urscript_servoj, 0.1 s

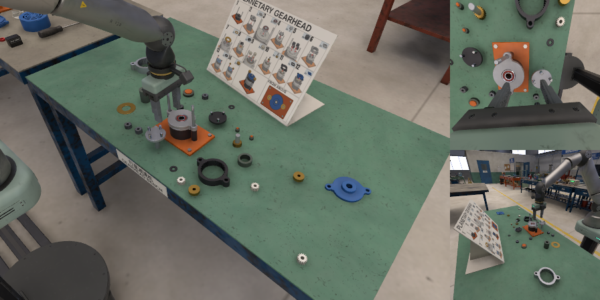R joints 62 30 45 106 -25 55 -100, 476 -223 934, 0 0 -100, -100 -8 0, 64. Torso joints 469. Base. Camera 13 -798 1509, 55 44 -71, 64 -77 3
servoj([1.0759, 0.5211, 0.7785, 1.8439, -0.4445, 0.9541, -1.7521])
rq_move(107)
set_torso([0.469])
set_base([0.000, 0.000, 0.0000])

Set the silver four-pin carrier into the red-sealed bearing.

servoj([1.1815, 0.4509, 0.8457, 1.9512, -0.4198, 0.9247, -1.8418])
rq_move(89)
set_torso([0.468])
set_base([0.000, 0.000, 0.0001])
